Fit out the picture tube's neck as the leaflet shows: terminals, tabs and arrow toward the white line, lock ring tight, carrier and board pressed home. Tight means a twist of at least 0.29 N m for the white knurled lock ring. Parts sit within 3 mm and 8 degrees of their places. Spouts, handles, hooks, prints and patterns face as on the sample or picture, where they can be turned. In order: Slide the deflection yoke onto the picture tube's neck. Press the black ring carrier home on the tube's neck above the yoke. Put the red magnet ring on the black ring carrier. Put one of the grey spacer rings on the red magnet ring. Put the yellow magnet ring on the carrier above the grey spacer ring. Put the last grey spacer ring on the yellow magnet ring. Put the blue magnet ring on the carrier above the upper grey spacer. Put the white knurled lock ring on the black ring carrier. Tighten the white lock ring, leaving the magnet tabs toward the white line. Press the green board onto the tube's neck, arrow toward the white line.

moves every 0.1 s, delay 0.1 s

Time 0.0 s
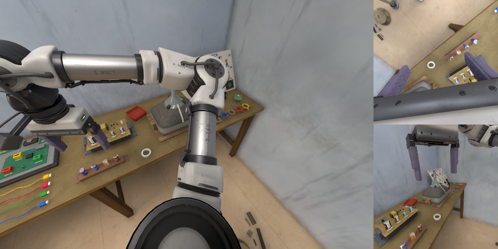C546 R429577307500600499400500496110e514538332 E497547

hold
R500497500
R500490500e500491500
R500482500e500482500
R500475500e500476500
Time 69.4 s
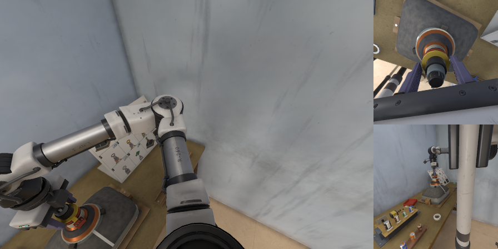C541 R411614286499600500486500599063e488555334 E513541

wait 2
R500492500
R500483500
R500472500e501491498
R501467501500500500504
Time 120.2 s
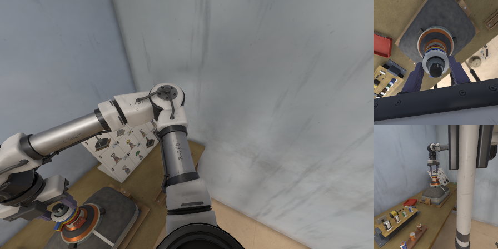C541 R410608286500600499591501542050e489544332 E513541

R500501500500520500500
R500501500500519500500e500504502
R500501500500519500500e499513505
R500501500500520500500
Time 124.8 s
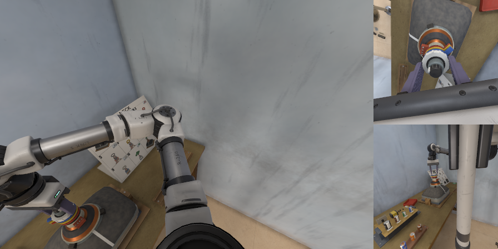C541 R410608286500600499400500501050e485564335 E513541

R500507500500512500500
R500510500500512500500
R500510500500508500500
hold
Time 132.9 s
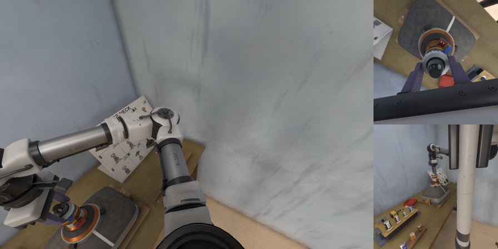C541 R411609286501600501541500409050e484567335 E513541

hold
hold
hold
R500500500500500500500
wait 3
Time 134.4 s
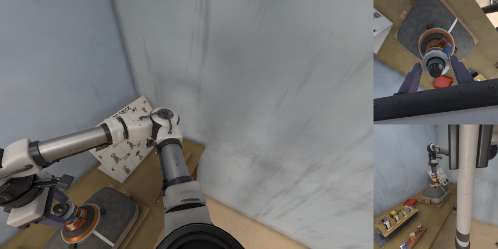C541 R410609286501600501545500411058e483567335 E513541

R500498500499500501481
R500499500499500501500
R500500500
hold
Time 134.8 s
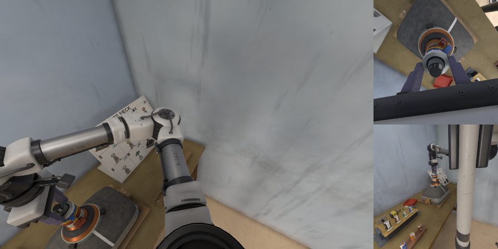C541 R411608286500600500545500411050e484567335 E513541

R500502500
R500507500
R500511500
R500515500
R500518500500502499500
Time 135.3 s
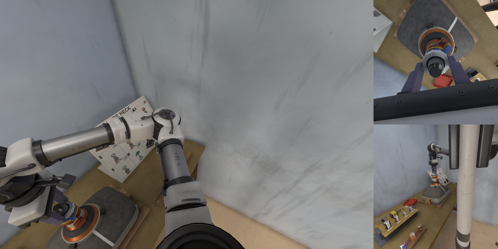C541 R410608286499600500545501411050e484567336 E513541

R500519500500505499500
R500519500499509499500
R500517500499511499500
R500516500499510499500
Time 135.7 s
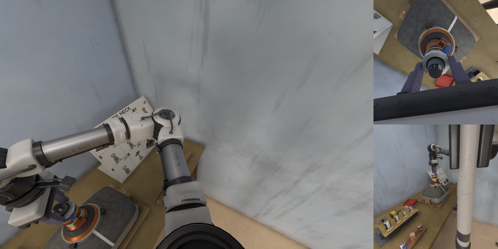C541 R410609286499600501539501408050e484567336 E513541

hold
hold
R500508500
R500501500
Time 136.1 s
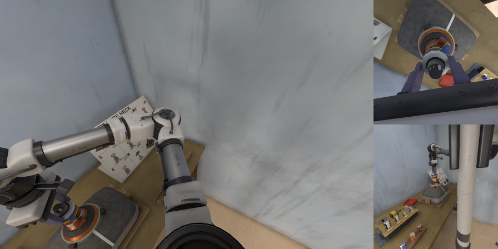C541 R410609286499600500533501406050e484567336 E513541

R500500500
hold
hold
R500500500500500500510
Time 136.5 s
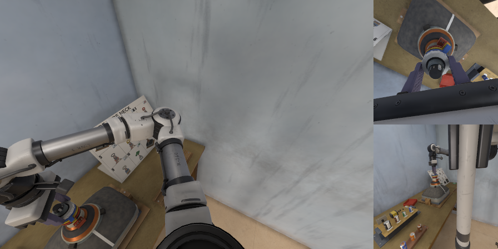C541 R411609286500600500533500405050e485567335 E513541

hold
hold
hold
hold
hold
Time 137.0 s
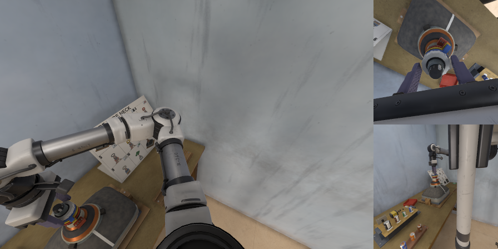C541 R411609286500600500533500405060e485567335 E513541

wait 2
R500492500
R500484500500501500513
R501474501500505500500e501481498
R502469503500510500500e506466496
R506470510500513500500e514467497
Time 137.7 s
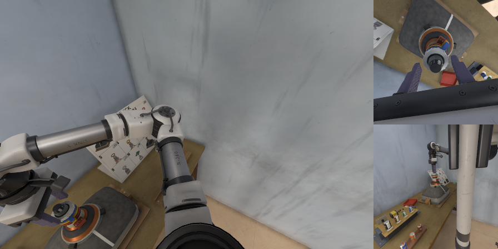C541 R411602286500600500528500404060e486559335 E513541

R511478518500515500500
R518489530500516500500
R523499539500516500500
R527509545500516500500
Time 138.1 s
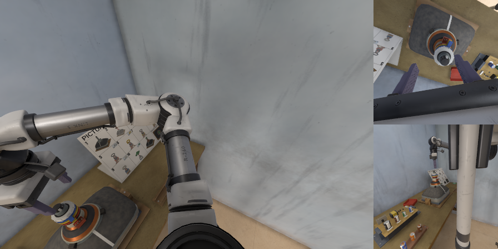C541 R416594295500600500508500400073e497554336 E513541

R529515547500516500500
R529520548500516500500
R529523548500516499500
R528525547500516500500
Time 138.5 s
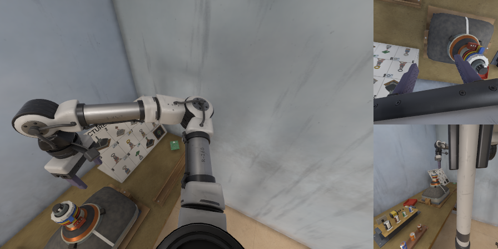C541 R427600314500600500485500401073e516560337 E513541

R528525547500516500500
R528526546500516500500
R528527546501516500500
R527529545501516500500
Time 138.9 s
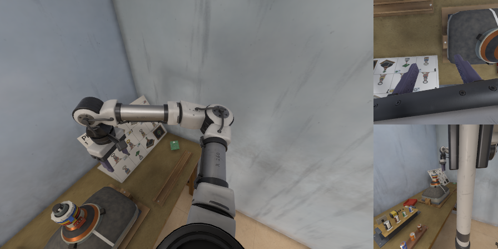C541 R439610333500600499464499407073e530567335 E513541

R527529545500516500500
R527529545500516500500
R527529545501516500500
R526530544501516500500
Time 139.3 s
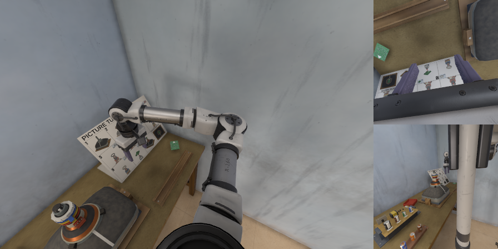C541 R450622351500600500444499417073e539573332 E513541

R526530544500516500500
R526531544500516500500
R527531545500516500500
R526532544501516499500
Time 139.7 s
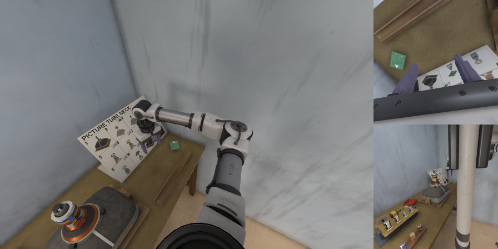C541 R461635369500600500426499432073e543578330 E513541

R526532544501516500500
R525533543501516500500e496519500
R525534542500516500500
R523535540500516500500
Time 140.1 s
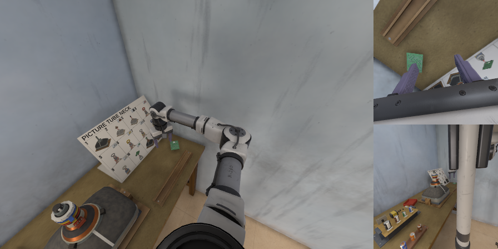C541 R472648387500600500413500451073e542585330 E513541

R521534538501516500500
R517531530501516500500
R512527523501515500500
R508521514501510500500
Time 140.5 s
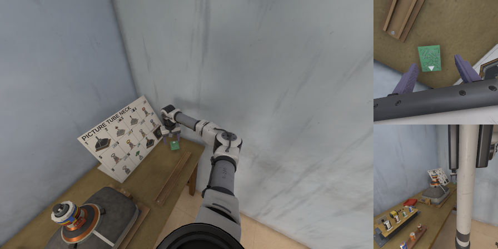C541 R480662400500600499404500471073e536591331 E513541

R504515507501505500500
R501508502
R499502501500501500500
hold
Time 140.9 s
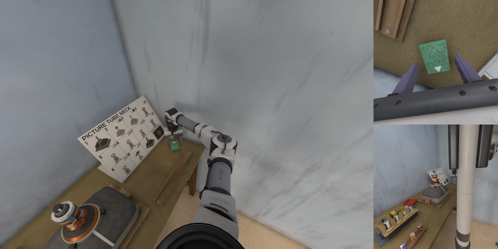C541 R482667403500600500402500478073e535593331 E513541

R500499500
hold
R500502500
R500506501
R500510501500501500500
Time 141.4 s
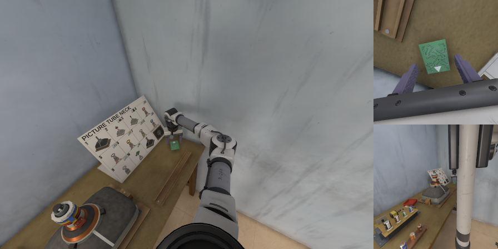C541 R482667403500600500402500479073e534593331 E513541

R500512500
R500512500500501500500
R500512500
R500509500
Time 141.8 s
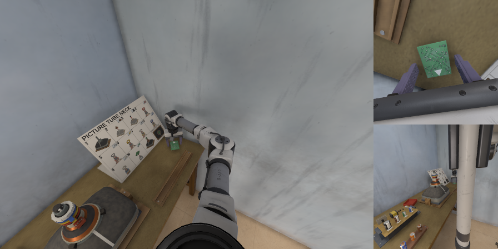C541 R482672404500600500402500480073e533596331 E513541

R500506500
R500503500
hold
hold
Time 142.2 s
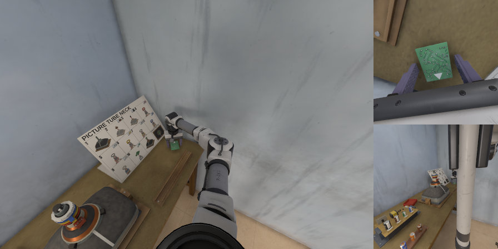C541 R482674404500600500402500480073e533596331 E513541

R500499500500500500472
hold
R500500500
hold
hold
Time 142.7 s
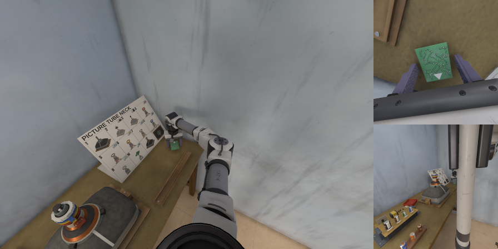C541 R482674404500600500402500480069e533596331 E513541

hold
hold
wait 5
R500492500
R500484499500501500500
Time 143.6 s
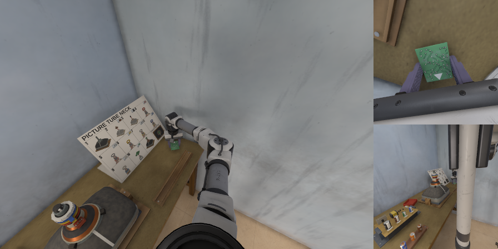C541 R482674404500600500402500480054e533596331 E513541

R497472495500506500500
R493465489500511500500
R488460481500516500500
R485461474500519500500e515486497
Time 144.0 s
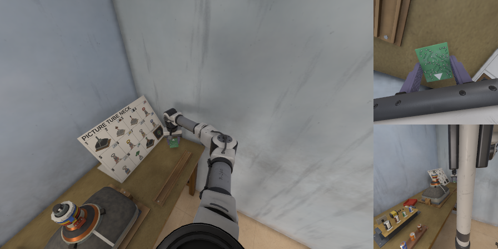C541 R480662401500600500400500490054e538590331 E513541

R482463469500520500500e513489497
R481466466500520500500
R479468465500520500500
R478469464499521500500
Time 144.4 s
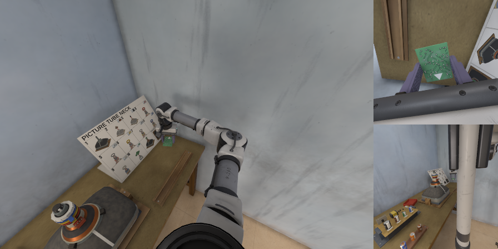C541 R473647388500600501402500518054e543585330 E513541

R477471463499521501500
R478472462499520501500
R478473462500520500500
R477473462500520500500
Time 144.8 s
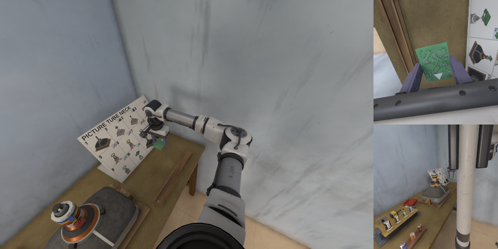C541 R464636373500600500411500545054e543580330 E513541

R476474462500520500500
R476475461499520500500e489493505
R477475461499521500500
R477476461500521501500
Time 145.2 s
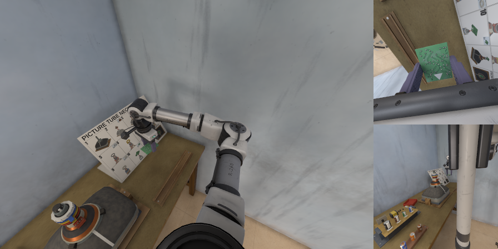C541 R454625358500600500426500568054e539577332 E513541

R476477461500520501500
R476477460500520500500e482478506
R476477460499520500500e480468505
R476477460500520500500e479468504
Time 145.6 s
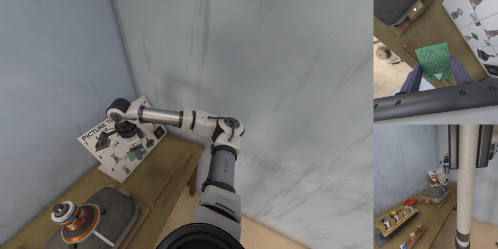C541 R444616341500600501448500586054e533568334 E513541

R476478460500521501500
R476478460500521501500
R476478460499520500500
R476479460499520500500
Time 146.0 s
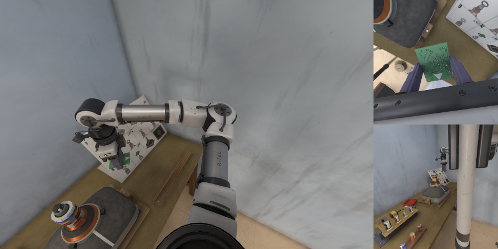C541 R435607325500600501475499597054e522558335 E513541

R475479460500520500500
R475480459500520501500
R475482458500520501500
R475484459500521501500e464481495
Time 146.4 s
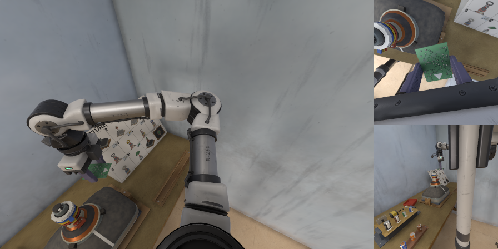C541 R424598309500600501502499600054e509549335 E513541

R475486459499521500500e461487495
R476489460499520500500e462489494
R479496466500520500500
R483503473500518501500
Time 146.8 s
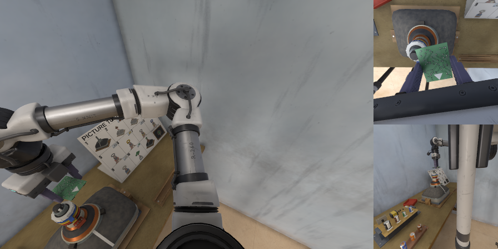C541 R415593292500600500530500595054e494543332 E513541

R490509483500513501500
R495511491500507500500
R498508497500503500500
hold
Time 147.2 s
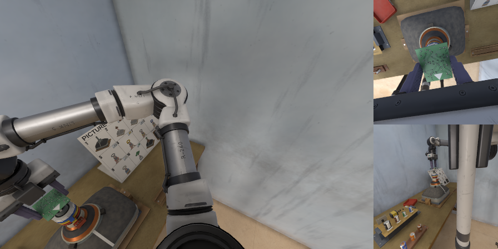C541 R411597286500600501545499589054e489542331 E513541

hold
hold
R501502500
R501504500
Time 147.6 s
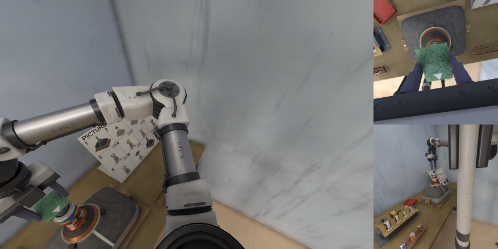C541 R411597286500600500545500589054e489542331 E513541

R500507500
R500508500499500500500
R500509500
R500508500
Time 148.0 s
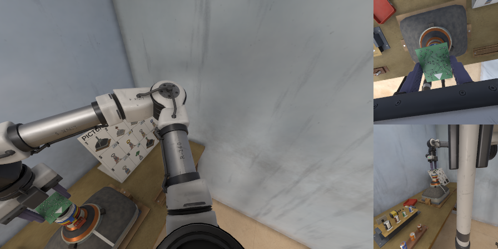C541 R411600286500600500545501589054e489544331 E513541

R500508500
R500508500
hold
R500508500
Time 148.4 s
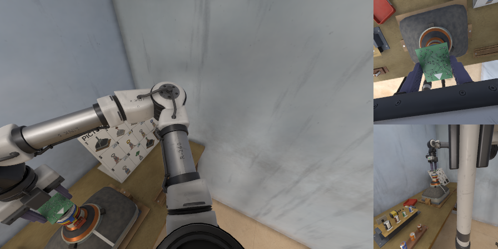C541 R410601286499600499546501589054e489544332 E513541

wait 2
R500505500
R500502500
R500500500
R500498500
hold
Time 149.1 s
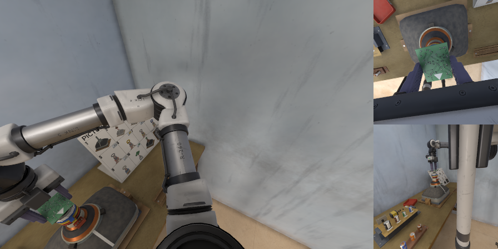C541 R411601286499600499546501589054e489544331 E513541

hold
R500500500
hold
hold
hold
R500500500500500500510
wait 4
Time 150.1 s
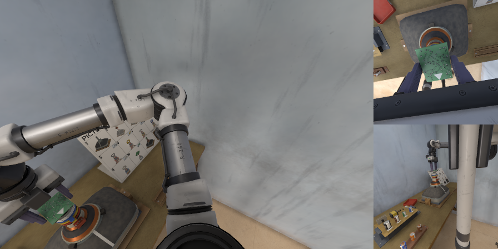C541 R411601286499600499546501589064e489544331 E513541

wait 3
R501493500
R504485499501500500540
R511477496501500500540
R519473493500500499540
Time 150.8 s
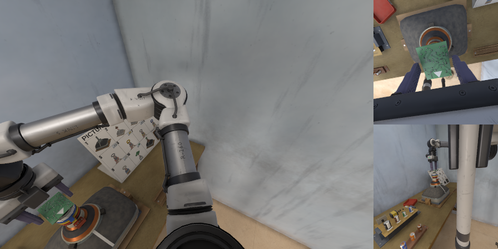C541 R412597285499600500546500589065e491541331 E513541

R525468491500500499538
R527466490
R524469490
R520474492
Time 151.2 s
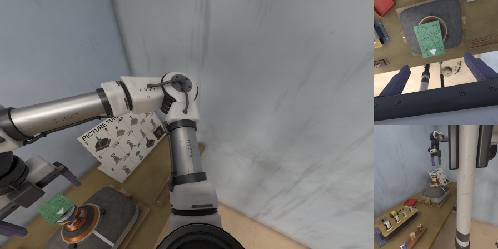C541 R421584282500600500545500589110e499535329 E513541

R514482495
R510488497
hold
R501498499
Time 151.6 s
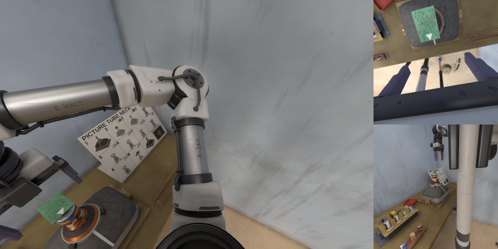C541 R427577280500600500545500589110e502533328 E513541

hold
R500500500
hold
hold
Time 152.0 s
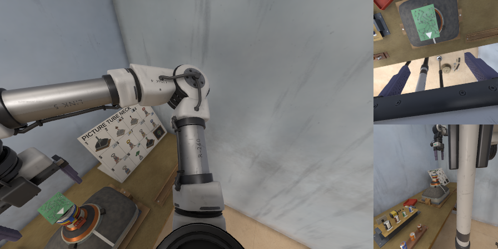C541 R427577280500600500545500589110e502533328 E513541

hold
hold
hold
hold
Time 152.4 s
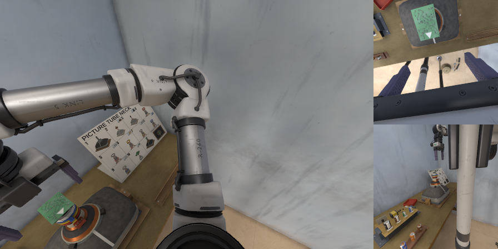C541 R427577280500600500545500589110e502533328 E513541

done
